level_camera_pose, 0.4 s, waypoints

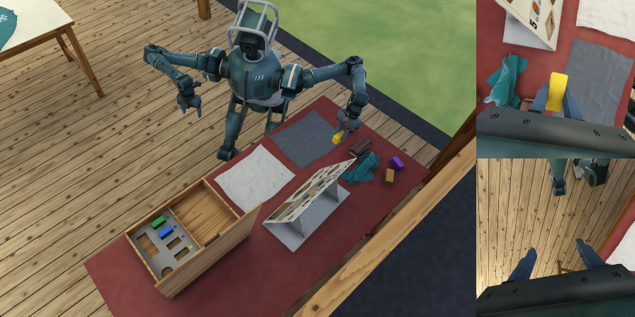R -278 1294 1177, 1 100 -1, 94 -1 -34, 76. L 450 1318 1032, -26 94 -23, -64 0 77, 27. Base. Camera 1485, -3 82 57, 100 3 0
R431824544501600499594499466076 L612829508474594477436500577027 B500500500

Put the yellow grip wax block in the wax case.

R431823544 L574829498473594478436500577024
